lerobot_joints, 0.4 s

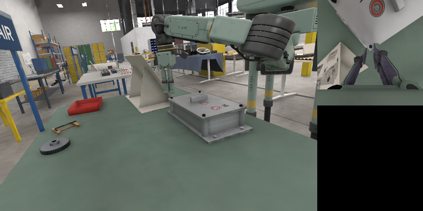R joints -18 104 71 107 71 103 145, 575 -276 978, 0 0 -100, 86 51 0, 18. Torso joints 614. Base. Camera 1068 248 1139, -60 -74 -30, -75 65 -12
{"j1.pos": -17.8, "j2.pos": 103.8, "j3.pos": 71.0, "j4.pos": 107.1, "j5.pos": 70.5, "j6.pos": 103.2, "j7.pos": 145.1, "grip.pos": 15, "t1.pos": 614.3, "forward.pos": 0.0, "left.pos": 0.0, "turn_left.pos": 0.0}

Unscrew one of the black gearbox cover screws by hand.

{"j1.pos": -18.2, "j2.pos": 105.0, "j3.pos": 73.6, "j4.pos": 107.5, "j5.pos": 70.3, "j6.pos": 100.3, "j7.pos": 155.4, "grip.pos": 15, "t1.pos": 614.7, "forward.pos": 0.1, "left.pos": 0.0, "turn_left.pos": 0.0}
